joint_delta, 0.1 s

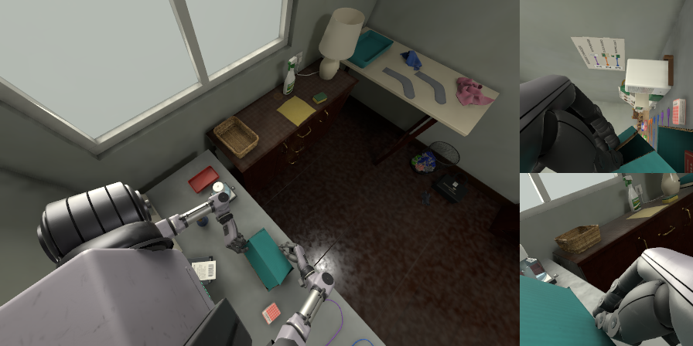R joints -3 -2 66 70 -73 -47, 280 -17 94, -46 71 -54, 81 58 8, 0, tips 16 48 122, 21 56 127, 5 49 125, -11 41 61, -27 39 56. L joints -26 12 96 93 -96 -160, 154 95 176, 32 -81 -49, 70 55 -46, 3, tips 16 -35 124, 21 -52 125, 5 -54 126, -12 -43 56, -28 -40 51. Torso joints 741. Base. Camera 198 46 1011, 26 31 -91, 77 -64 0

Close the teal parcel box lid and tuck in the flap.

R497498498499500499500t500500500i499491497m500497499r500500500l500500500 L504498500508488602497t500480492i499508497m500509496r500500501l500500500 B500500500
